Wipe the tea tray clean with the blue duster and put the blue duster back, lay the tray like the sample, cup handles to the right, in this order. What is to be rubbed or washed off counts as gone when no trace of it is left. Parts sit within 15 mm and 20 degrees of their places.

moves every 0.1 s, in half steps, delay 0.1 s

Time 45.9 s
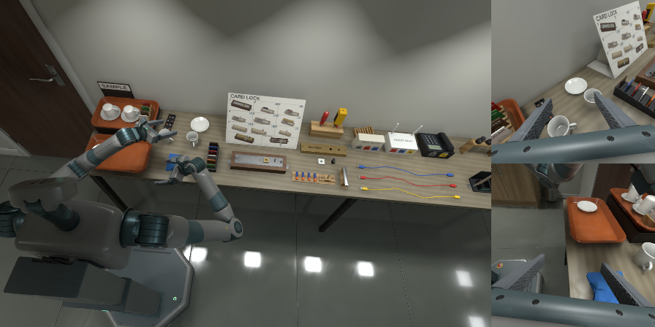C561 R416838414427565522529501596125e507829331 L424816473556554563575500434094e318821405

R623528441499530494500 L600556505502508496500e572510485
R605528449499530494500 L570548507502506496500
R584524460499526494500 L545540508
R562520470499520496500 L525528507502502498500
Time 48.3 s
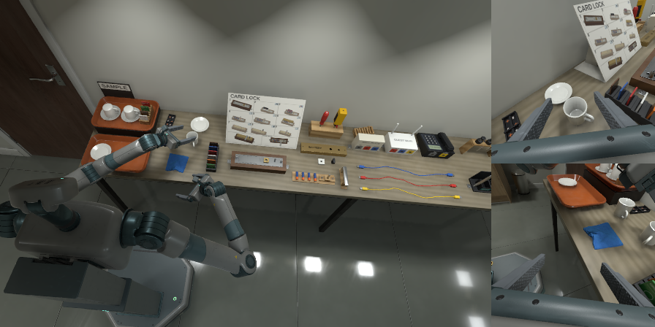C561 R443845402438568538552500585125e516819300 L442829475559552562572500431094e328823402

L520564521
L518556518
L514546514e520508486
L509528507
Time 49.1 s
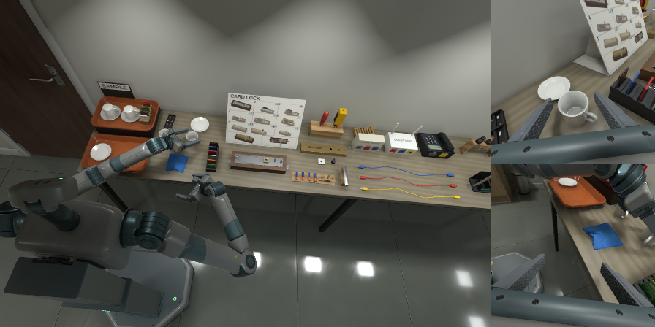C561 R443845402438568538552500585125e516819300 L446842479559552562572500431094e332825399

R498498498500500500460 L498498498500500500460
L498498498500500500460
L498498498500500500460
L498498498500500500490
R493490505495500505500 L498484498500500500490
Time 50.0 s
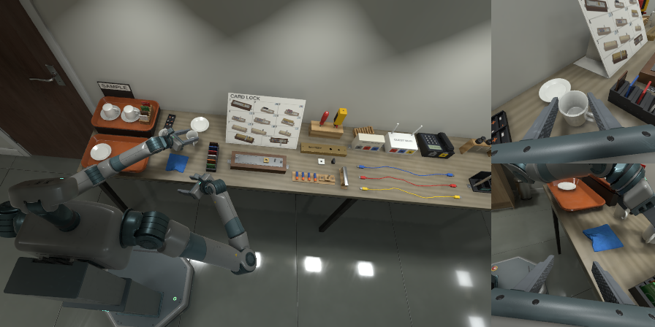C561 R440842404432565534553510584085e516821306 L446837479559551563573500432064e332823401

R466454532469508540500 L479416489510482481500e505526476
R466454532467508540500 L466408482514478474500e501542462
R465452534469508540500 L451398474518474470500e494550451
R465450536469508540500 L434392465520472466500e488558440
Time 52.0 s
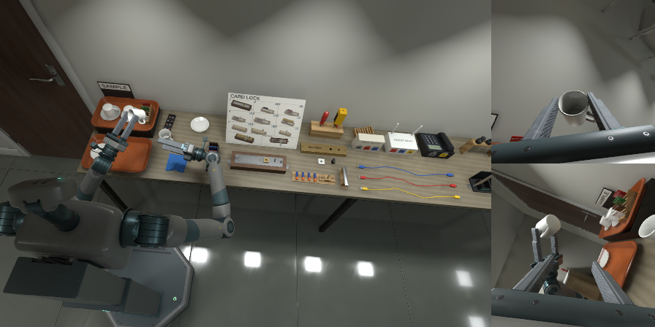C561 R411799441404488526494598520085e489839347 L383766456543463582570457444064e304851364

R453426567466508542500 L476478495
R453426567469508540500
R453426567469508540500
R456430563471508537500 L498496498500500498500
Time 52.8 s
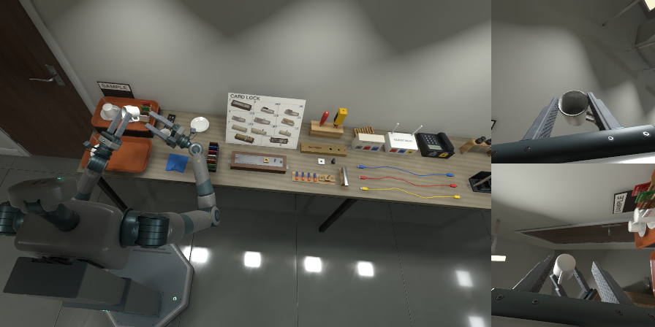C561 R398779461416463540456589491085e473841360 L379763455542459581568455442064e303851364

R488480517
hold
hold
R498496498
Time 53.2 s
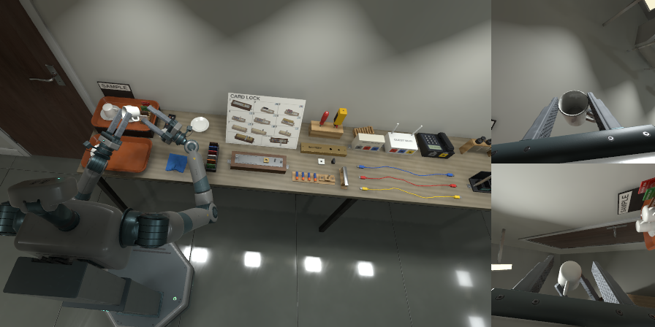C561 R396776464418461543452587489085e472841362 L379763455542459581568455442064e303851364

hold
hold
R485490494
R471482492
R461474489
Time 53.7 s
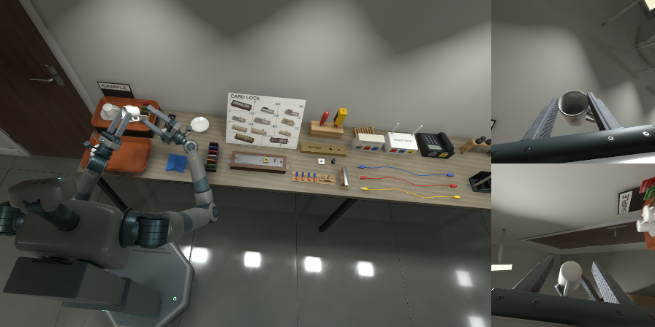C561 R395775463419461543452587489085e472841363 L379763455542459581568455442064e303851364

R457472488
R457474486
R459474487e490494517
R463476489
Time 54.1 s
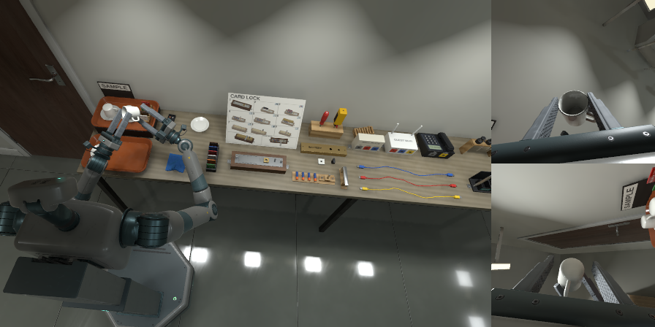C561 R388771462419461543452587489085e471840365 L379763455542459581568455442064e303851364

R471480490
R481488493
hold
hold
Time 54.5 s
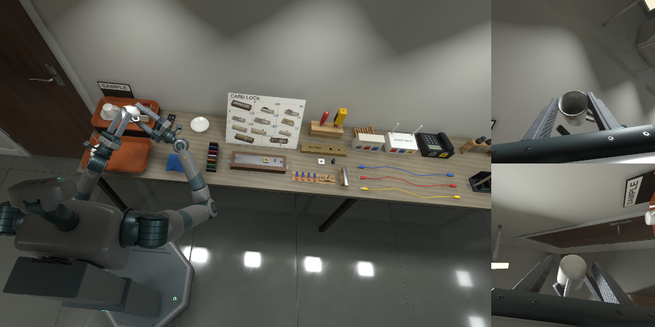C561 R385769461419461543452587489085e471839366 L379763455542459581568455442064e303851364

hold
R499496496500498500460
R498498498500500500460
R498498498500500500460
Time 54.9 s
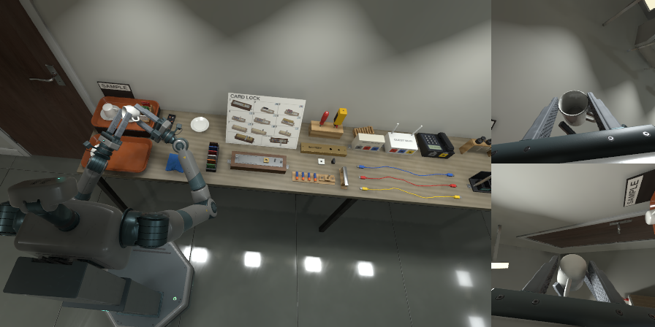C561 R384769461418461542452587488057e471839367 L379763455542459581568455442064e303851364

R498498498500500500490
R498498498500500500490
R498498498500500500490
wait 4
L498498498500500500530
hold
hold
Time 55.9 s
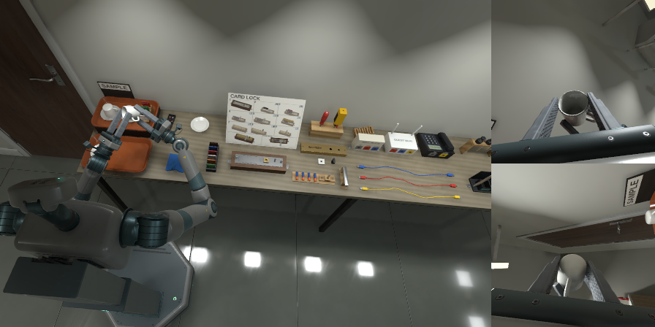C561 R384769461418461543452587488057e471839367 L379763455542459581568455442085e303850364

hold
R506500501502500498500 L491494493
R515508508504498497500 L478486483
R517514510513496492500 L466478482
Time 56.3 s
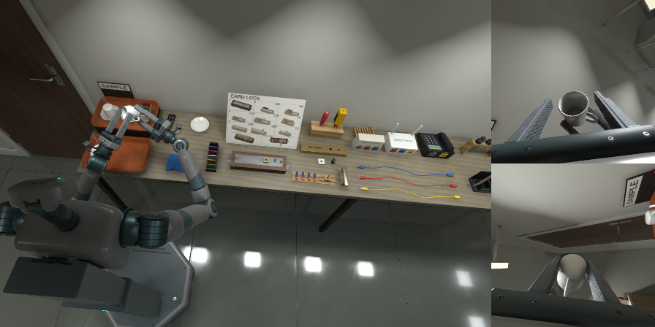C561 R385769461418461542453588489057e471839367 L378763455542459581568455442094e302850365

R505516507524494485500 L457474488
R490518501535490480500 L448474511500498502500
R474522497542490475500 L435476538495496505500
R460530495544488473500 L424480561490494513500e409442567
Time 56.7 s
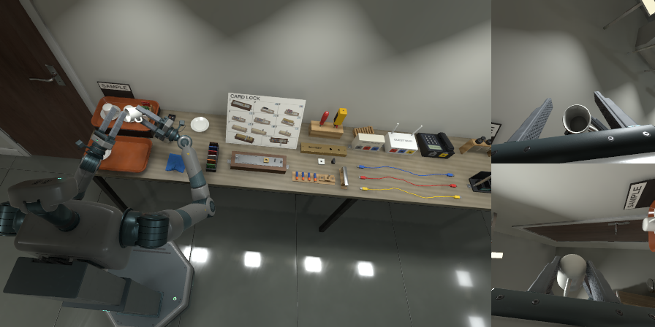C561 R385773462413463533462592501057e467838370 L371759455542460581568455443094e294847368

R450538494544488473500 L417484578481492522500e384412588
R440544492544488473500 L414488586474492531500e366386598
R433550491544488471500 L412494591469492536500
R425556490544488471500 L408498591467494538500
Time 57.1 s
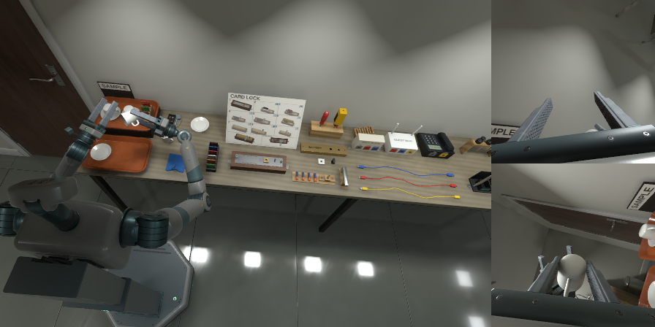C561 R377779462406470519475594522057e462836376 L358757469543475587576459450094e274832382

R421558490544488471500 L406504589467494538500
R417562487544486471500 L402508584465494538500e379350549
R413564487544486471500 L403512578465494540500e394356537
R411568486544486471500 L402514568465494540500
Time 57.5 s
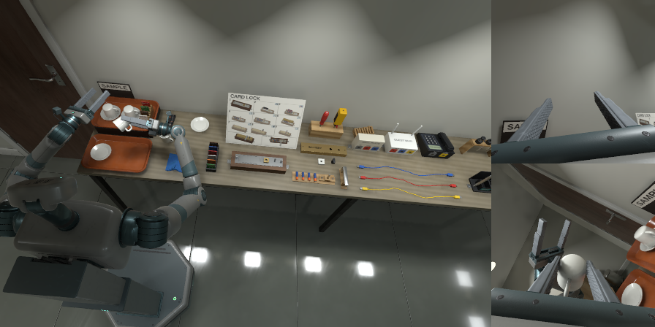C561 R364789460402482506486589542057e456833382 L344759483543500590585467460094e254809391

R411570486544488471500 L402518558467496540500
R409570484544488471500 L404524544467498538500
R411570485544488471500 L405526532467498538500
R411570485544488471500 L407530520465498538500
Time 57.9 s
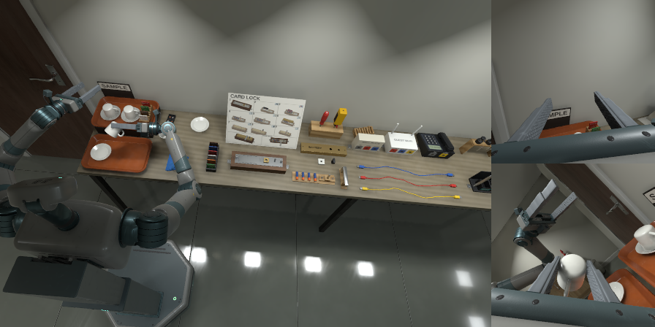C561 R349801459400497497496578562057e449830387 L328763491538525589592480466094e242790392

R415570485544486471500e450478532 L410534511465498540500e466422500
R417568483544486473500 L417536501467500538500
R421566484544486473500 L426534493471500535500
R426564482544486471500 L435530490476500527500
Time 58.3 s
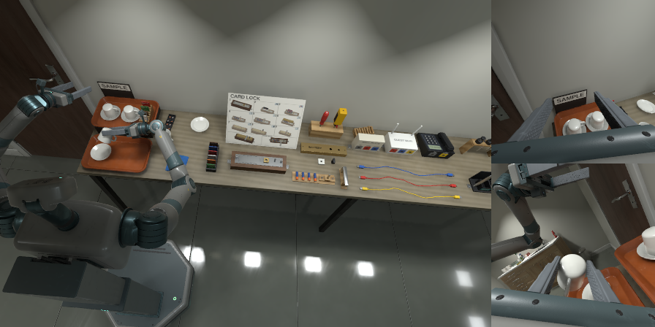C561 R336812457401513491501562579057e442827391 L315768493531547583595493469094e237779392

R430562483544488471500 L445524489483500522500
R436558484544488471500 L457518488488500515500
R442554484544486473500 L475510493
R449550487544486473500
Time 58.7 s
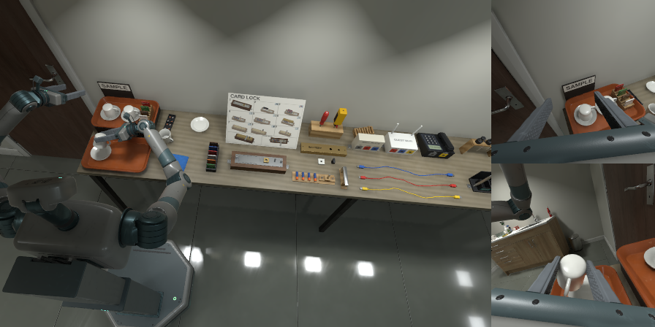C561 R325822454405530489503541591057e437824395 L307772492526556578595499469094e234775390

R455546488544486473500
R461542489544486471500
R469538490544486471500
R477532491542486473500
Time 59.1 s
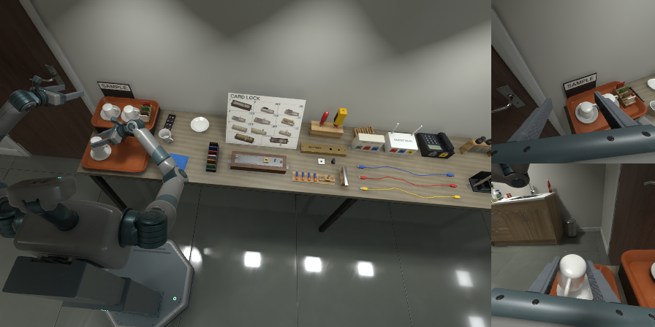C561 R318829453412546491500518598057e433820398 L306772492525557578595500469094e234775390

R485528494537488477500
R491520495528490483500
R496510498517494490500
R498502498
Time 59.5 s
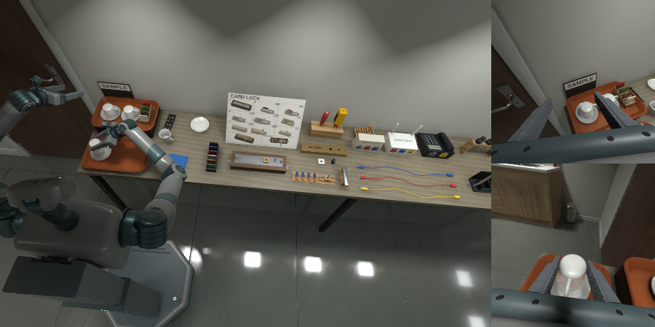C561 R315833452418557495495501600057e432817401 L306772492525557578595500469094e234775390

hold
hold
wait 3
R504498497 L504498497
L506498497
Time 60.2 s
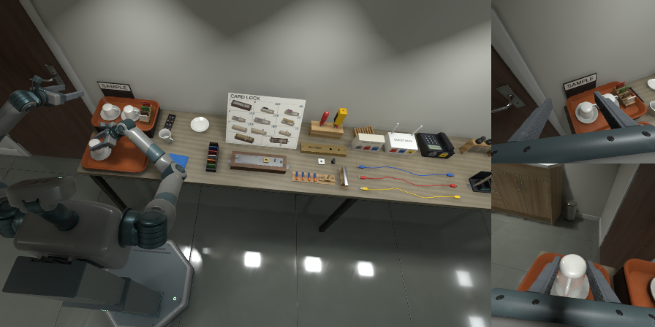C561 R315833452418557495494500600057e432817401 L306772492525557578595500469094e234775390

R506496497
R504496497
hold
L502496496
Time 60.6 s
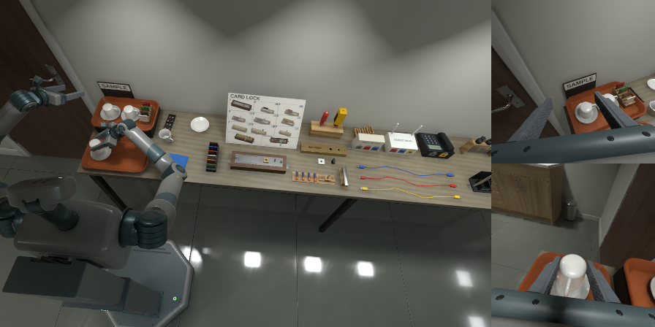C561 R316833452418557495494500600057e433817401 L307772491525557578595500469094e234775390

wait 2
R502514498
R502528498
R502540498
R502542498e490518485
R502538498
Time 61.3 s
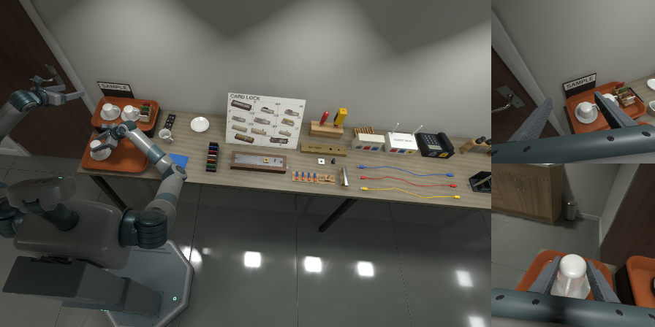C561 R316838452418557495494500600057e432819399 L307772491525557578595500469094e234775390

R502532496
R502522496
hold
R502502498
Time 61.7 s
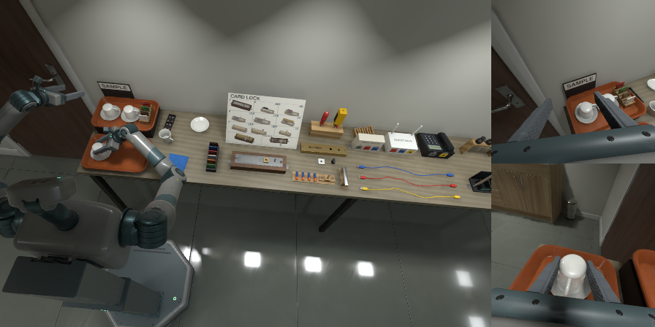C561 R316843452418557495494500600057e432821397 L307772491525557578595500469094e234775390

hold
hold
R500496498500500500540
R500496498500500500540
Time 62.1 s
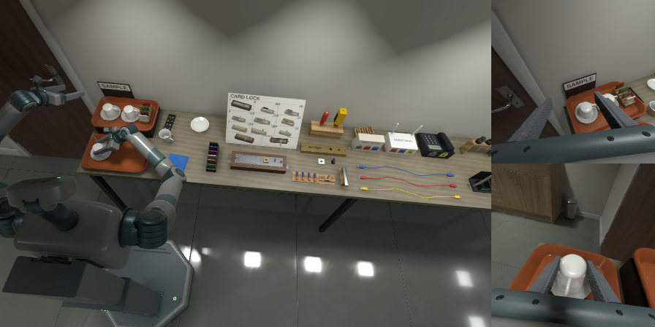C561 R316843452418557495494500600069e432821397 L307772491525557578595500469094e234775390

R502498498500500500540
R502498498500500500530
hold
hold
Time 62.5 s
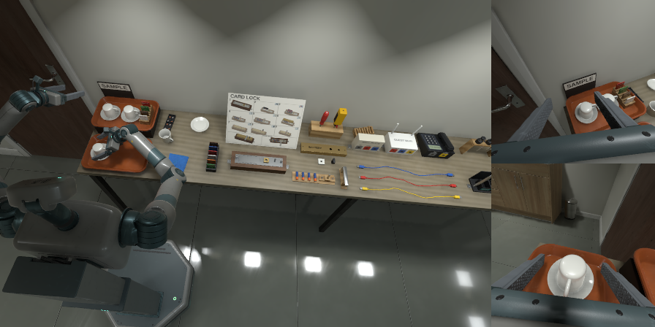C561 R316843452418557495494500600127e432821398 L307772491525557578595500469094e234775390

R502494498
R510478497
R520456499
R534436500500504500500
R548424502500510500500
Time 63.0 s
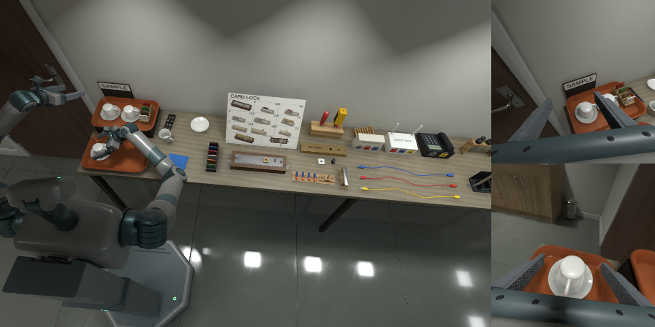C561 R318838452418557496495500600127e434819399 L307772491525557578595500469094e234775390

R572424507500522498500
R597428515498534498500e582504490
R620440522498542498500
R636452526498544498500
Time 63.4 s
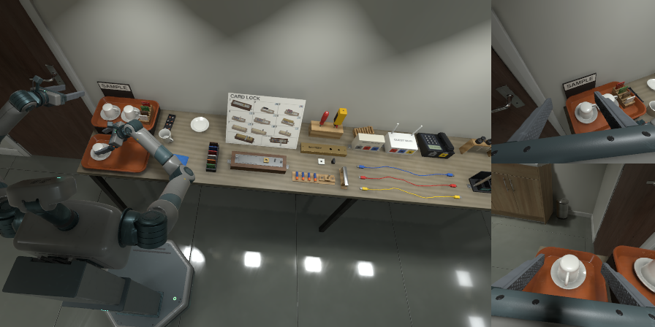C561 R331827455419559508510500599127e446819398 L307772491525557578595500469094e234775390

R645466531498544498500
R649474533498540498500
R650482538500538500500
R650490540500536500500
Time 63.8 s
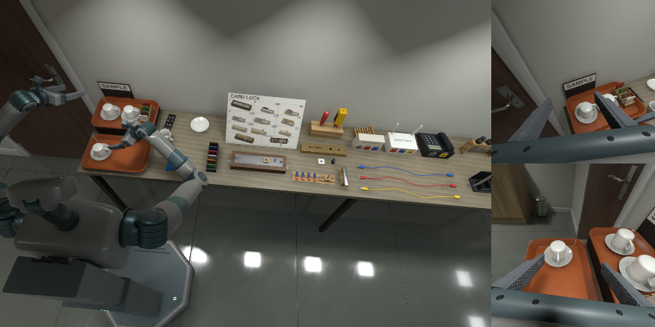C561 R353823460424560525532501595127e463820393 L307772491525557578595500469094e234775390

R652494544500536498500
R651496546498536498500e580500458
R651500548498536498500
R651504550498536498500
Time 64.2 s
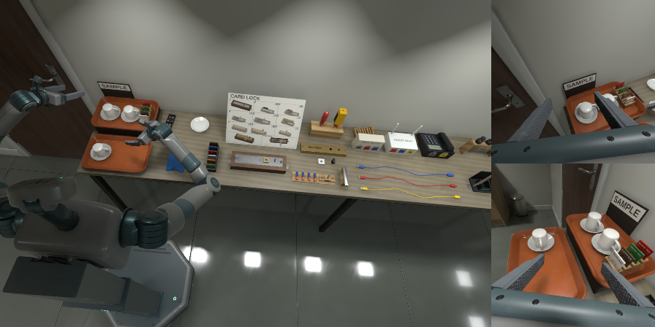C561 R377823467431560539550501586127e477820386 L307772491525557578595500469094e234775390

R651506552500536498500
R650510556500538498500
R650510558500538498500
R650512560500540498500
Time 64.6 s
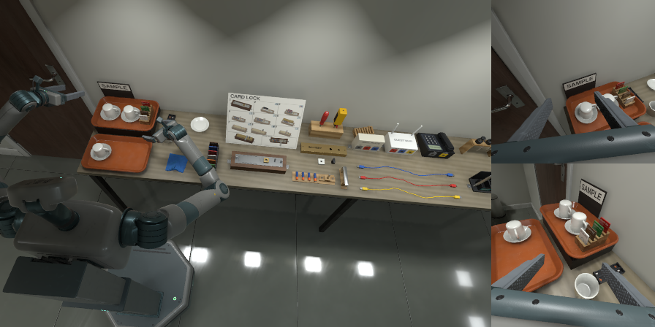C561 R400824476440561552566501575127e487819380 L307772491525557578595500469094e234775390

R648516559498540498500
R647518563498542498500
R647520565498544498500
R645522567500546498500
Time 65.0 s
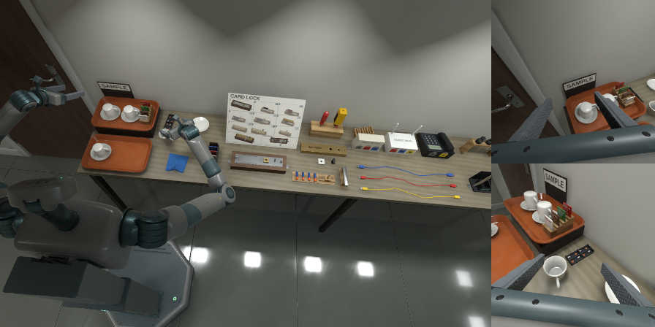C561 R423827486453562563581501559127e493818376 L307772491525557578595500469094e234775390

R639526566500548498500
R631530565501548496500
R615534561500540498500
R596534557500530498500
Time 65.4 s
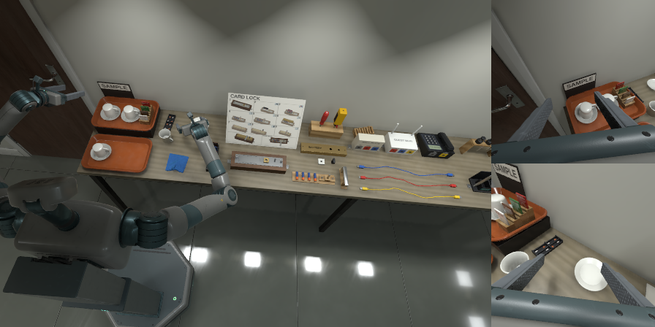C561 R444832497471563572593501537127e494818374 L307772491525557578595500469094e234775390

R569534545500518498500
R544528532500512498500
R524520519
hold
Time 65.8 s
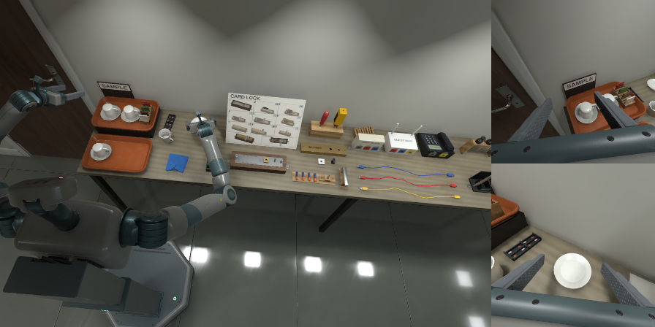C561 R452837503477563574596500529127e493818375 L307772491525557578595500469094e234775390

hold
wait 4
R498498498
hold
hold
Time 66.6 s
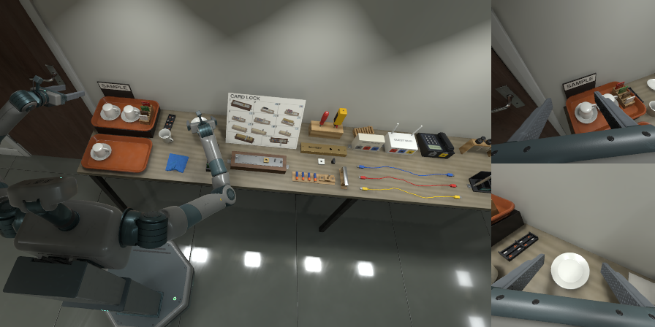C561 R453837504478563574596500529127e493819375 L307772491525557578595500469094e234775390

hold
R497520508
R494544517
R489566525
R488572529
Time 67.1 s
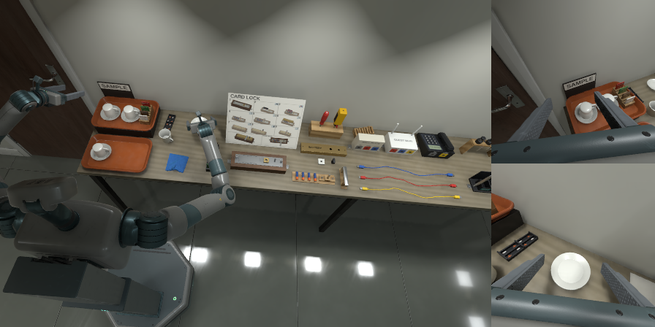C561 R452841505478563574596500529127e490820376 L307772491525557578595500469094e234775390

R489564525
R493550521
R494532511
hold
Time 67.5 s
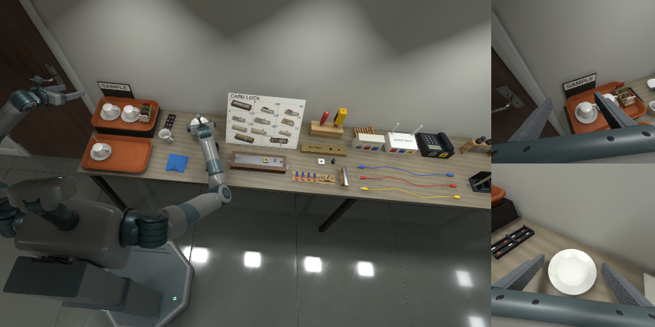C561 R450851510478563574596500529127e486822378 L307772491525557578595500469094e234775390

hold
hold
hold
R500498498500502500460
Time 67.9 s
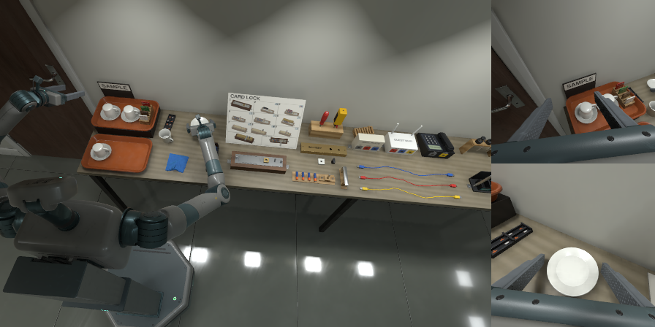C561 R450853510478563574596500529127e486822378 L307772491525557578595500469094e234775390

R500498498500502500460
R500496498500500500460
R500496498500500500490
R500494498500500500490
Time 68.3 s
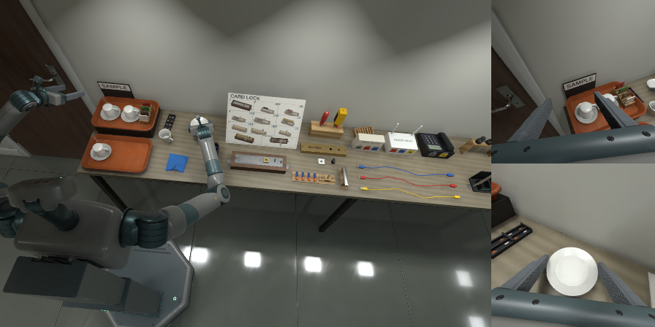C561 R450853510478563574596500528110e486822378 L307772491525557578595500469094e234775390

R500476498500500500490
R499458496
R490444485502496500500
R476442469502490502500
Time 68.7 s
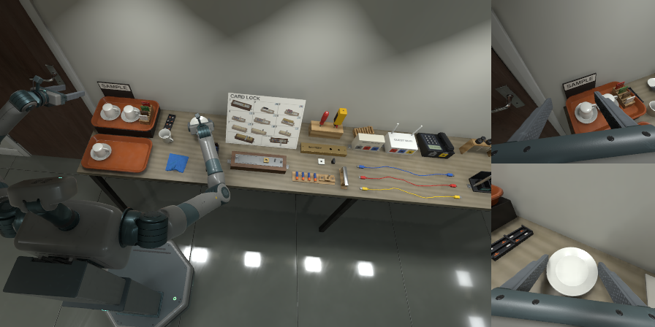C561 R450848510478563574596499528110e487821378 L307772491525557578595500469094e234775390

R454438448500478502500
R434434431500464500500
R412432418500454500500
R397432408500450500500e525484493
